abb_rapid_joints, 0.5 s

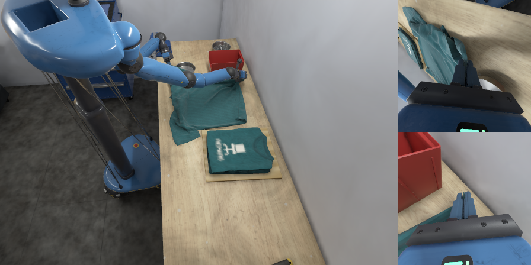R joints 10 45 37 20 -28 128, 846 -316 947, 83 1 -56, 28 -88 39, 6. L joints -4 14 100 44 -115 -8, 469 48 963, -17 -62 -77, 45 64 -62, 8. Torso joints 722. Base. Camera -259 -1004 1991, 41 42 -81, 74 -67 3
T_ROB_R: MoveAbsJ [10.1,44.9,36.8,20.1,-27.6,127.8], vmax, fine, tool0;
T_ROB_R: g_MoveTo 6.4;
T_ROB_L: MoveAbsJ [-3.9,13.7,99.6,44.1,-114.8,-8.1], vmax, fine, tool0;
T_ROB_L: g_MoveTo 8.2;
Set_torso [722.3];
Set_base [0.0,0.0,0.0];

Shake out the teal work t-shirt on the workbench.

T_ROB_R: MoveAbsJ [10.1,44.7,37.6,19.8,-28.2,128.1], vmax, fine, tool0;
T_ROB_R: g_MoveTo 6.0;
T_ROB_L: MoveAbsJ [-3.8,13.7,100.1,44.2,-115.2,-7.8], vmax, fine, tool0;
T_ROB_L: g_MoveTo 6.7;
Set_torso [683.6];
Set_base [0.1,0.1,0.0];
